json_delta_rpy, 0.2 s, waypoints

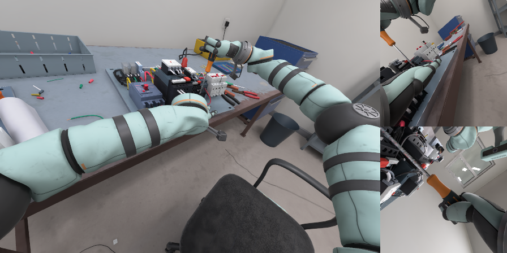R 770 -302 235, 84 55 5, -55 82 15, 0, tips 31 65 78, 15 33 53, 5 34 54. L 622 -301 7, 10 -32 -94, -76 58 -28, 25, tips 47 -87 63, 22 -121 81, 3 -129 86. Base. Head -28 15. Camera 347 -46 316, 61 -45 -65, -41 -88 24

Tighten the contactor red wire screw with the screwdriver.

{"right": {"position": {"x": 0.5, "y": 0.2, "z": -3.6}, "rotation": {"roll": 0.0, "pitch": 0.1, "yaw": 0.0}, "thumb": {"thumb_x": -1.8, "thumb_y": 4.4, "thumb_z": -4.7}, "index": {"index_x": 0.9, "index_y": 4.8, "index_z": -6.2}, "middle": {"middle_x": 0.7, "middle_y": 4.1, "middle_z": -4.3}}, "left": {"position": {"x": 0.1, "y": -0.1, "z": -0.2}, "thumb": {"thumb_x": 0.5, "thumb_y": -0.1, "thumb_z": -0.1}, "index": {"index_x": -0.1, "index_y": 0.1, "index_z": -0.4}, "middle": {"middle_x": 0.0, "middle_y": -0.1, "middle_z": -0.2}}, "base": {"forward": 0.0, "left": -0.1, "turn_left": 0.0}, "head": {"pan": 0.0, "tilt": 0.2}}
